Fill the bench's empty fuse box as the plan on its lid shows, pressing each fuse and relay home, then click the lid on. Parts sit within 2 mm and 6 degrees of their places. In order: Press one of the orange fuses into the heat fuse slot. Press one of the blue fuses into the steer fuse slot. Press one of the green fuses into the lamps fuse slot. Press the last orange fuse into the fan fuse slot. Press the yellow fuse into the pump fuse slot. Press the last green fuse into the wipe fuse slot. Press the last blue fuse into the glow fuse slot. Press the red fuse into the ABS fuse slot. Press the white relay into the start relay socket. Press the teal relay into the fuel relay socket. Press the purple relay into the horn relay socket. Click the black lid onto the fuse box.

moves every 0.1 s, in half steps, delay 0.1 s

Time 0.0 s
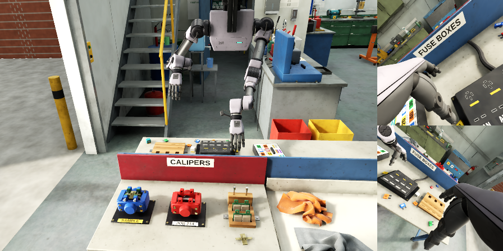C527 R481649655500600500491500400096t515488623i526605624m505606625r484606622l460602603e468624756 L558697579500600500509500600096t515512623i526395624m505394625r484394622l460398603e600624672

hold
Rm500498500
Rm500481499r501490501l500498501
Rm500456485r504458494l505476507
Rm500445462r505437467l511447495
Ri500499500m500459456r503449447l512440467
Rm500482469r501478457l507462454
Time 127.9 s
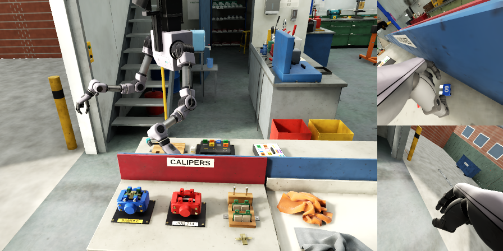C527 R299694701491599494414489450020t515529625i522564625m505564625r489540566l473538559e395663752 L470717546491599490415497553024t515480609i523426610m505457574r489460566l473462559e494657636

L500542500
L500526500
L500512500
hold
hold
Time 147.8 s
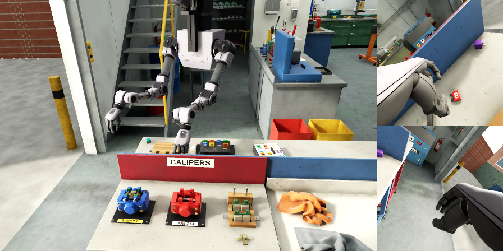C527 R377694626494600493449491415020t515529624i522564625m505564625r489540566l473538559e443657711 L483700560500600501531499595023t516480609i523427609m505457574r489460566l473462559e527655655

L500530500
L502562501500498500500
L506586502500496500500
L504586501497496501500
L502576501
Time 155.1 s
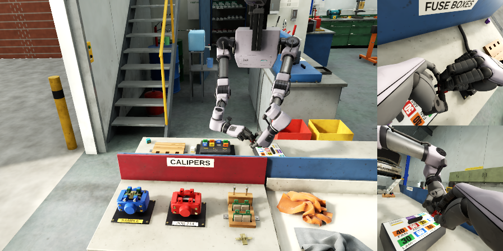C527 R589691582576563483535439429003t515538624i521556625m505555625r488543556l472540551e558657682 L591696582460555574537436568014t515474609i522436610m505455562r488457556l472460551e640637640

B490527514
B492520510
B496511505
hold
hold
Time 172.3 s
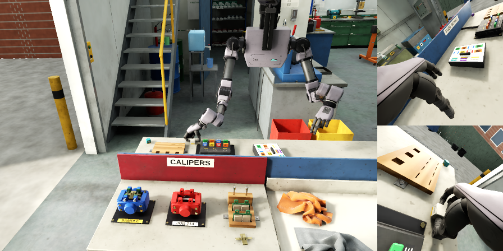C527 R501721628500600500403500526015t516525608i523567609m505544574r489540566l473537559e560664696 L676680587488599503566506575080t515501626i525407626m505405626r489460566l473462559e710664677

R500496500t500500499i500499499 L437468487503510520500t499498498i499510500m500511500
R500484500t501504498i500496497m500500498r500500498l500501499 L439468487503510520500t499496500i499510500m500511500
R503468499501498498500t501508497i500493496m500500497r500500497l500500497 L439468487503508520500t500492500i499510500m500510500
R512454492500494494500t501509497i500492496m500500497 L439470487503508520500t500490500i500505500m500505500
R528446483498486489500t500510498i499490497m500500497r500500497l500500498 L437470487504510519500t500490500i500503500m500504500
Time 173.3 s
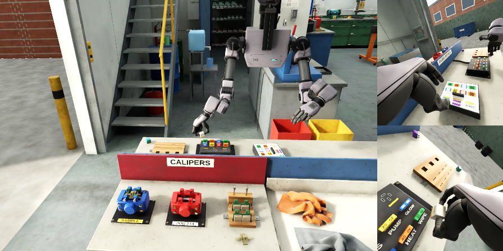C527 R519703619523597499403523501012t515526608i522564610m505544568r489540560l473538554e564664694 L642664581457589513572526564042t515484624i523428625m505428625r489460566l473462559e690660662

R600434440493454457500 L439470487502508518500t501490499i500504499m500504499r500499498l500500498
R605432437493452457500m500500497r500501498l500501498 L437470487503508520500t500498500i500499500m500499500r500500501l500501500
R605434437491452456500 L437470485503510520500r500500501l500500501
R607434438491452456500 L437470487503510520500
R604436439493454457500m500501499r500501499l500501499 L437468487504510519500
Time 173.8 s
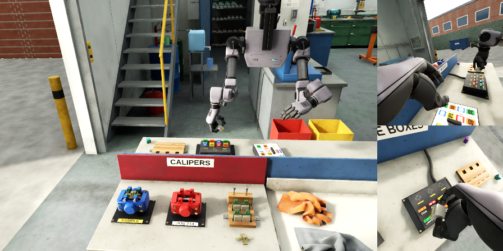C527 R546686604555583509425554462012t515526608i522564610m505544564r488542557l473539552e568657682 L626656578444580519572536559036t515479624i523427625m505427625r489460566l473463559e681656656

R606434435493454457500 L437470487504508519500
R606436435493454457500 L439470485503508520500
R605436437493454457500 L442472489504508519500
R608436436493454457500 L443476491502508518500
R597442441493460461500 L448490495501506513500
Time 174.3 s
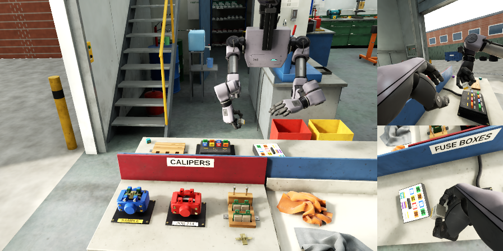C527 R574669590574559533471571436013t515526608i522564610m505545563r488542556l472540551e570643665 L609648575433569527570547554038t515480624i523426626m505426625r489460566l473462560e672649650

R588450450494464466500 L454508504
R563464464495474474500 L455524511
R536478479497486486500 L460532515499500502500
R516492491 L469530514
L482520508
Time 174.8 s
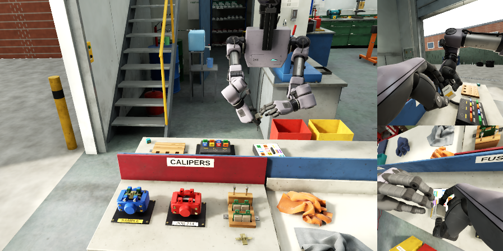C527 R592657579575542551508571430013t515526608i522564610m505545563r488542556l472540551e571623652 L597650576430565530568551552038t515480624i523426626m505426625r489460566l473462560e664648650

L493506502
hold
R500500500 L499500502
hold
Lt500499500i500502500m500502500
L497500503495492496500t500495500i499505500m500505500
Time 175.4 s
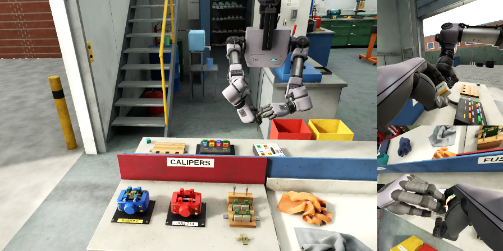C527 R593656579575542551509570430013t515526608i522564610m505545563r488542556l472540551e572622652 L595652577429564529568551552038t515480624i523426626m505426625r489460566l473462560e663648651

L494502504492486493500i499505500m500505500
L493502506494488493500i499506500m500505500
L497500501497494497500t500497500i499506500m500505500
Lt500501500i499506500m500505500
L500500500i500504500m500505500
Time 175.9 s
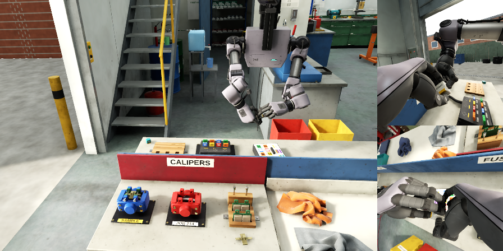C527 R593656579575542551509571430013t515526608i522564610m505545563r488542556l472540551e572622652 L594653577430568522566550555027t515475624i522434626m505433625r489460566l473462560e660651656

Lt500495499i500504499m500502499
Lt501483496i499508497m500506497r500500498l500500498
Lt503473492i499512496m500510495r500500497
Lt503472490i499514495m500512494l500500497
Lt503472491i499515495m500513495r500500497 B500499500
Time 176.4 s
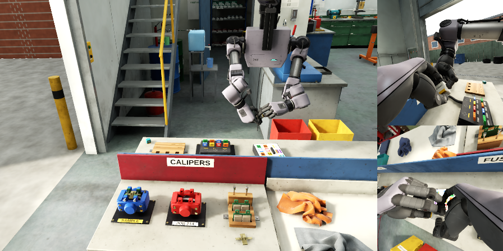C527 R593656579575542551509570430013t515526608i522564610m505545563r488542556l472540551e572622652 L594653577430568521566550555023t515474624i522436625m505436625r489460564l473462558e660651656

Lr500500497l500500498 B499495500
Ll500500498 B498487500
Lr500500497l500500498 B497477500
B495468500
Lr500499497l500499498 B494459500
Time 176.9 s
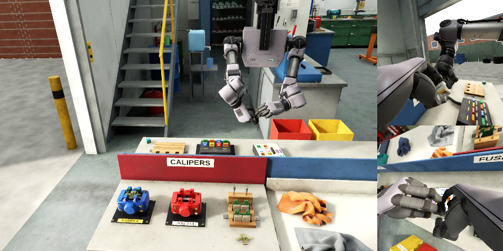C527 R587656581575542551509571430013t515526608i522564610m505545563r488542556l472540551e567622654 L588653579430568521566550555022t515473624i522436625m505436625r489460560l473462555e655651658

B493451500
B492445501
Lr500499499l500499498 B491438501
B490433500
B489429500
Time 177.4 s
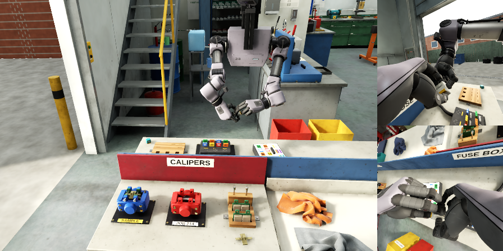C527 R562656591575542551509571430013t515526608i522564610m505545563r488542556l472540551e543622663 L562653589430568521566550556022t515473624i522436625m505436625r488459557l472461552e631651667

Lr500499499l500499499 B489428500
B489428501
B489429501
B490430501
Rt503509497i499489494l500501500 B490434500
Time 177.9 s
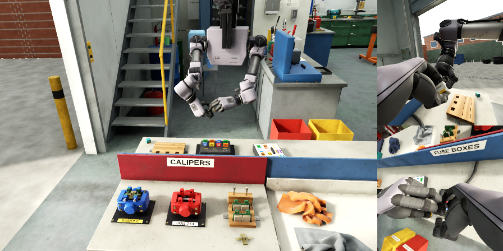C527 R526656604575542552509571430013t515526608i522564610m505545563r488542556l472540551e508622676 L527653602430568521566550556022t515473624i522436625m505436625r488457556l472460551e596651680

B491438500
B492444500
B493451500
B494458500
B495466500
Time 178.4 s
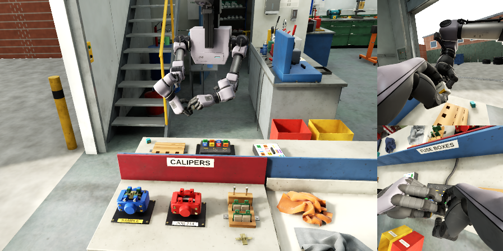C527 R498656614575542551509570430013t516526608i522563610m505545563r488542556l472541551e479622686 L499653613430568521566550556022t515473624i522436625m505436625r488457556l472460551e567651691

B496476500
B497486500
hold
hold
hold
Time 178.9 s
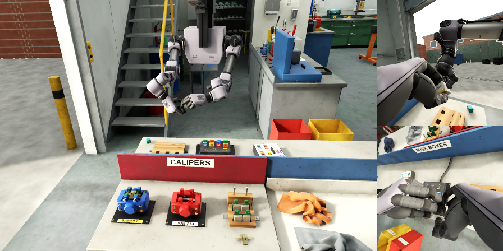C527 R490656618575542551509571430013t516526608i522563610m505545563r488542556l472541551e468622691 L491653616430568521566550556022t515473624i522436625m505436625r488457556l472460551e556651695

hold
hold
R503498499t501506498i499493496 L503498499
R503496497t500501499i500498499 L505494498
R494492493t500499500i500501500 L512488496
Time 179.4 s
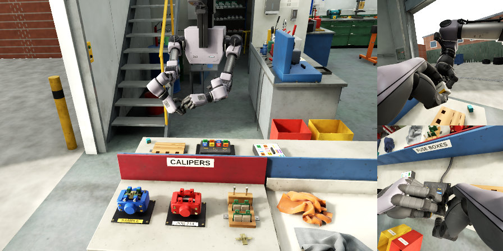C527 R491656618575542552509570430013t516526608i522564610m505545563r488542556l472541551e469622690 L491652616430568521566550556022t515473624i522436625m505436625r488457556l472460551e557651695

R480492490499502502500 L519484494
R458502493498508510500t500499500i500501500 L532488489500494496500
R442518499498516521500t500499500i500501500 L543500482502488490500
R429540513498526533500t500496500i501505500m500499504r500499504l500498503 L557528475503476480500
R419558527496534544500t500493500i501508500m500498507r500498506l501497505 L571552465502466471500
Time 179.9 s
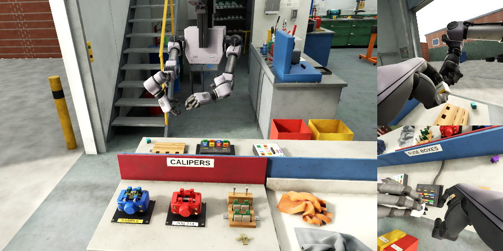C527 R482658616574550545496570429016t516524609i523566610m505545563r488542556l472541551e466622691 L499651613432571518565547560022t514473624i522436625m505436625r488457556l472460551e560651694

R414566534497538548500t500495500m500499509r500497507l501498506 L576566463503460465500t504472490m500513494
R414568534496538550500t500499500r500499505l500499505 L580572460503458463500
R413568531495538552500t500501500m500501504r500500504l500500504 L578570457502458462500
R415568532495538552500 L580572460502458462500
R415570532498538551500m500500502r500500502 L580570460502456462500
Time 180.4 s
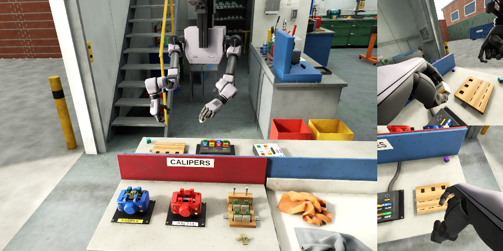C527 R459675623557580520446554436024t516519609i523573610m505544573r489540565l473538559e469642703 L519668602454589500551527582022t515473624i522436625m505436625r488457556l472460551e563655698

R418568529496538550500 L576570458502458462500
R418568529496538550500 L575570456502458462500
R420570530496538550500 L574570458503460465500
R421572528496536550500 L567568464502462467500
R431564523496532545500 L552558471500470472500
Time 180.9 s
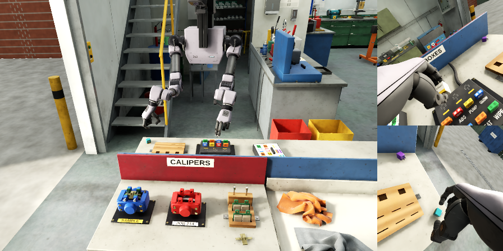C527 R436693630522598503411521459024t516520609i523573610m505543574r489540566l473538559e473653714 L540687591485598492524512596022t515473624i522436625m505436625r488457556l472460551e562655698

R449558517498524533500 L531554480500482483500
R468548511498516521500 L514552490499492491500
R485534505500508511500 L505540498500496496500
R495522502 L500526500
R498508499499500502500 L498510499
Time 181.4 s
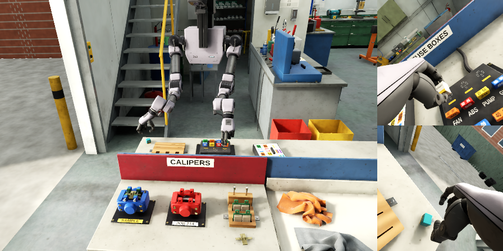C527 R425706633500600500403501474024t516520609i523573610m505543574r489540566l473538559e473656718 L547699588497600491514509599022t515473624i522436625m505436625r488457556l472460551e562653696

hold
L500500500
hold
R500502500 L500502500
R503514499 L503512499498500499500
R504530500 L505522498494500498500
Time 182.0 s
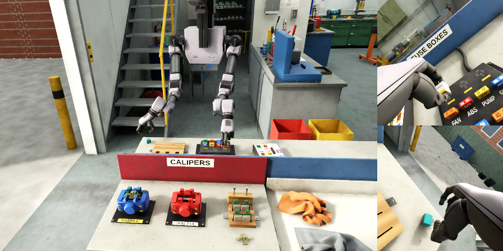C527 R425706633500600500403500474024t516520609i523573610m505543574r489540566l473538559e472656718 L547700587497600491514510599022t515473624i522436625m505436625r488457556l472460551e561653696

R506540500 L506524496
R506544500 L504520495
R504544500498498499500 L504518495
R503544499 L503518499
R499538502 L501516503
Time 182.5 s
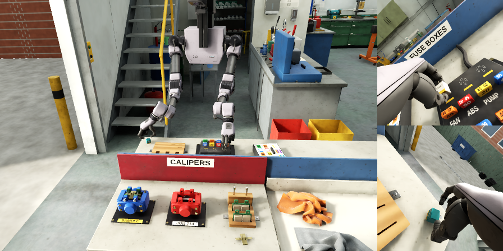C527 R426716633500600500404500474024t516520609i523573610m505543574r489540566l473538559e472656718 L548705586498599488514512598022t515473624i522436625m505436625r488457556l472460551e562653695

R499524502 L500514504
R500510500
hold
hold
hold
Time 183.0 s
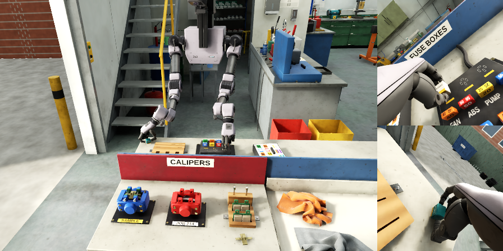C527 R427721633500600499404500473024t516520609i523573610m505543574r489540566l473538559e472655717 L548705586498599488514512598022t515473624i522436625m505436625r488457556l472460551e562653695

R499500502 L501520509
L502524511
L502526511
hold
hold
L500508506
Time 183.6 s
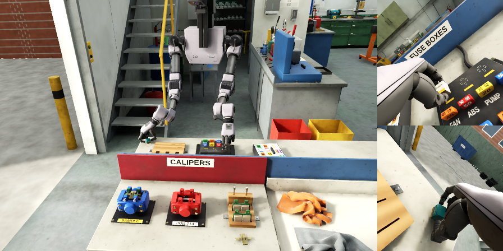C527 R426721632500600499404500473024t516520609i523573610m505543574r489540566l473538559e471655717 L548705586498599487514513598022t515473624i522436625m505436625r488457556l472460551e562654696

L499494502500500500500
L498482499
L499472497
L499478497
hold
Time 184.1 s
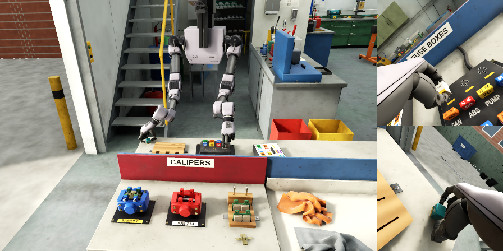C527 R426721633500600499404500473024t516520609i523573610m505543574r489540566l473538559e471655717 L548702586498599487514513598022t515473624i522436625m505436625r488457556l472460551e562654696

hold
hold
L500502506501498498500
L498506512500498496500
L496510509
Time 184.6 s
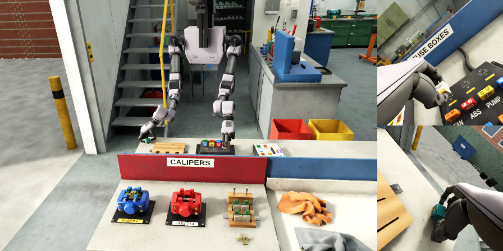C527 R426721633500600499404500473024t516520609i523573610m505543574r489540566l473538559e471655717 L548701586498599487513513598022t515473624i522436625m505436625r488457556l472460551e562654696

L499510502
L502510494
L503514493
L503520497
L502522501
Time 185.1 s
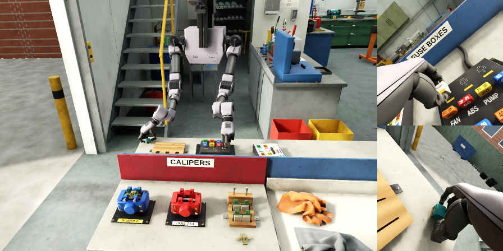C527 R426721633500600499404500473024t516520609i523573610m505543574r489540566l473538559e472655717 L548704587500599487513513598022t515473624i522436625m505436625r488457556l472460551e561654696

L501516503
hold
hold
L500514504t504467487i499518494m500516494
L502522507t506454475i498526489m500523488
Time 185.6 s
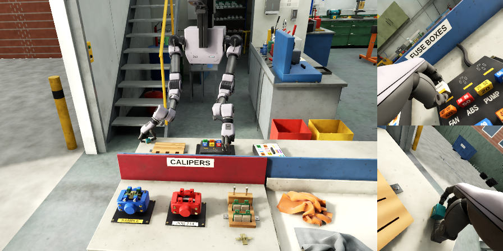C527 R427721633500600499404500473024t516520609i523573610m505543574r489540566l473538559e472655717 L548706586500599486513513598022t515473624i522436625m505436625r488457556l472460551e562654696

L502532511t507452473i498527488m500524487
L504540517
L505548521
L504552523504500500500
L504552523
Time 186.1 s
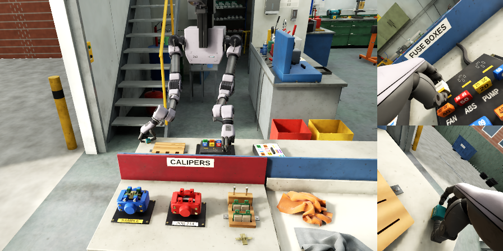C527 R426721632500600499404500473024t516520609i523573610m505543574r489540566l473538559e471655717 L548708587500599485513515598021t515471623i522435626m505435625r488457556l472460551e562655697

L504550523
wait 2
R498502510t500504500i500496500 L502532516504500500500t503475491i499516495m500514495
R497502514t500505500i500495500 L501516509502500501500t500500501i500501500m500501500
Ri500495500 L501508503500500500500t500501500i500499500m500501500
Ri500495500 L500500500m500500499
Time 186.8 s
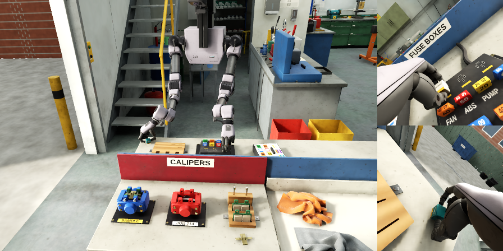C527 R426721633500600499404500473019t516522609i523570610m505543574r489540566l473538559e471656717 L548708587499599485513515598023t515471623i522433626m505434625r488457556l472460551e562655697

Ri500495500 L500482500t500500499m500500499
Rt500501500i500495500 L500464500t500500499i500500499
Rt500503500 L497448501499502502500t500504500i500496500m500496500
R500498500t500502499i500497498m500500499 L493448506499506504500t500508501i501493499m500493500r500502505l500501504
R500484500t501506497i500494496m500500497r500500497l500500498 L478460519498516512500t500507502i501495500m500495501r500501505l501503505
